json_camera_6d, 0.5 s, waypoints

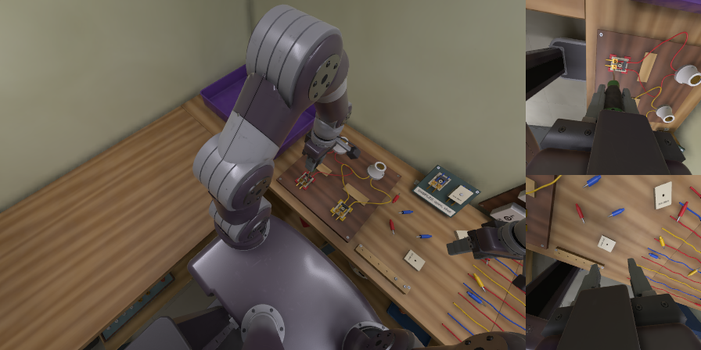R 518 195 551, 1 48 88, 99 14 -9, 52. L 163 -38 688, 1 49 87, 74 -59 32, 30. Base. Camera 749, 0 -48 -88
{"right": {"position": [0.518, 0.195, 0.551], "rotation": [0.166, -0.866, 0.471, 0.986, 0.141, -0.088], "gripper": 0.052}, "left": {"position": [0.163, -0.038, 0.688], "rotation": [-0.670, -0.646, 0.365, 0.742, -0.589, 0.321], "gripper": 0.030}, "base": [0.000, 0.000, 0.000]}

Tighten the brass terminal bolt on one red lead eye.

{"right": {"position": [0.518, 0.194, 0.551], "rotation": [0.166, -0.866, 0.471, 0.986, 0.142, -0.088], "gripper": 0.052}, "left": {"position": [0.160, -0.037, 0.693], "rotation": [0.378, -0.808, 0.451, 0.926, 0.331, -0.182], "gripper": 0.021}, "base": [0.000, 0.000, 0.000]}
